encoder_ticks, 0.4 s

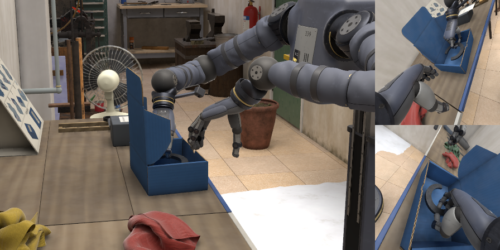R joints 51 39 -66 104 73 -59 -21, 481 -67 864, 0 0 -100, 27 96 0, 5, tips 17 34 107, 18 62 109, 6 45 62, -10 43 56, -22 42 51. L joints 42 75 -50 134 66 -52 16, 419 203 966, 6 -6 -100, -73 68 -9, 79, tips 15 0 124, 21 -94 125, 4 -94 126, -13 -95 122, -27 -94 107. Torso joints 709. Base. Camera 817 1547 1372, -23 -94 -24, -97 24 0
2628,2497,1298,3227,2881,1378,1814,5,17,34,107,18,62,109,6,45,62,-10,43,56,-22,42,51,2527,2899,1473,3577,2803,1459,2225,79,15,0,124,21,-94,125,4,-94,126,-13,-95,122,-27,-94,107,709,0,0,2048

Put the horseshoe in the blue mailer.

2588,2488,1285,3188,2861,1425,1777,0,23,60,89,25,33,83,6,44,63,-10,43,56,-21,41,51,2526,2899,1473,3578,2803,1459,2225,79,15,0,124,21,-94,125,4,-94,125,-13,-95,122,-27,-96,107,709,0,0,2048
